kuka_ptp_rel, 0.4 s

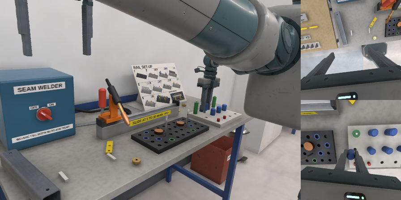R joints 85 61 -101 126 -101 79 -103, 471 -307 86, 0 0 -100, -18 -98 0, 28. L joints 160 77 -135 112 112 -108 32, 418 508 399, 0 0 -100, 0 -100 0, 128. Torso joints 774. Base. Camera -98 726 444, 67 -69 -28, -71 -71 6

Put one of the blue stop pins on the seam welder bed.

R: PTP_REL {A1 -0.17, A2 -13.69, A3 1.12, A4 -3.70, A5 0.71, A6 1.20, A7 9.89}
R: GRIP(17.6)
L: PTP_REL {A1 0.07, A2 0.23, A3 -0.01, A4 0.34, A5 -0.10, A6 -0.01, A7 0.19}
SET_torso({t1 1.8})
